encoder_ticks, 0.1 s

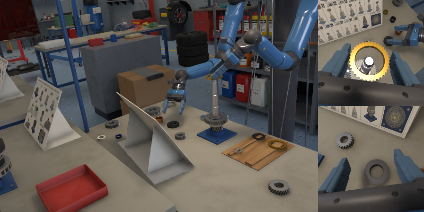R joints 12 15 75 33 -50 135, 677 -251 89, 72 26 -64, 34 -94 0, 83. L joints -11 25 103 29 -86 150, 639 -2 316, 49 -58 -65, -77 -64 0, 74. Torso joints 707. Base. Camera 1689 749 695, -63 -68 -37, -70 70 -11
2187,2217,2903,2418,1484,3588,83,1923,2327,3223,2375,1069,3755,74,707,0,0,2048

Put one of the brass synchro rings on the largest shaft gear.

2187,2217,2903,2418,1484,3588,83,1924,2306,3205,2378,1105,3735,63,707,0,0,2048
